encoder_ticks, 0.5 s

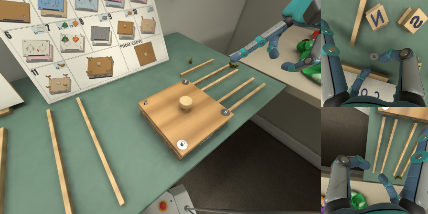R joints 45 87 -59 138 -102 77 -97, 293 -342 928, 0 -1 -100, 94 -35 0, 26, tips 0 -20 111, 96 0 109, 0 20 112, -96 0 109. L joints 57 75 -84 104 -101 60 -141, 401 396 824, 0 0 -100, -100 10 0, 26, tips 0 20 111, 95 0 110, 0 -20 111, -90 0 114. Torso joints 487. Base. Head -20 50. Camera 149 -26 1076, 60 -22 -77, -34 -94 0
2562,3036,1372,3617,891,2925,949,26,0,-20,111,96,0,109,0,20,112,-96,0,109,2695,2896,1091,3228,899,2732,438,26,0,20,111,95,0,110,0,-20,111,-90,0,114,487,0,0,2048,1820,2617

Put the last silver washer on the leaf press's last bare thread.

2560,3038,1372,3618,890,2923,948,26,0,-19,111,96,0,109,0,20,111,-96,0,109,2688,2867,1064,3198,883,2701,438,26,0,20,111,97,0,108,0,-20,111,-93,0,111,488,0,0,2049,1820,2617
